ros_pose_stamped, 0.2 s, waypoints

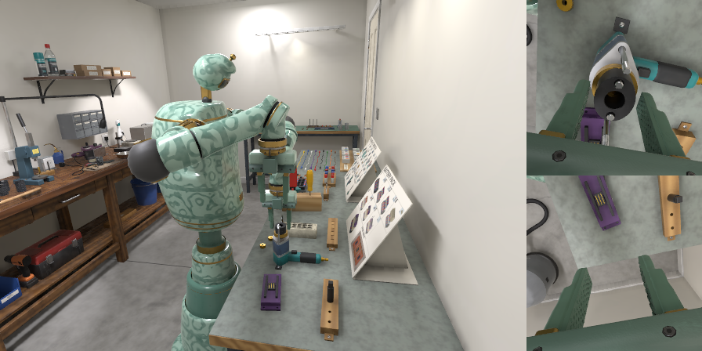R 331 -413 326, 0 0 -100, 100 -8 0, 48. L 322 -184 135, 1 0 -100, 100 -8 1, 48. Base. Camera 419 -1145 613, -15 94 -29, 99 14 -4
right_pose: {position: {x: 0.3307, y: -0.4134, z: 0.3258}, orientation: {x: -0.734, y: -0.679, z: 0.001, w: 0.001}}
right_gripper: {position: 0.0478}
left_pose: {position: {x: 0.3217, y: -0.1839, z: 0.1355}, orientation: {x: 0.736, y: 0.677, z: 0.005, w: 0.002}}
left_gripper: {position: 0.0478}
base: {forward: 0.0000, left: 0.0000, turn_left: 0.000}

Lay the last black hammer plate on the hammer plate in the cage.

right_pose: {position: {x: 0.3307, y: -0.4134, z: 0.3238}, orientation: {x: -0.734, y: -0.679, z: 0.003, w: -0.003}}
left_pose: {position: {x: 0.3220, y: -0.1845, z: 0.1366}, orientation: {x: 0.737, y: 0.676, z: 0.005, w: 0.002}}
base: {forward: 0.0003, left: 0.0002, turn_left: 0.000}
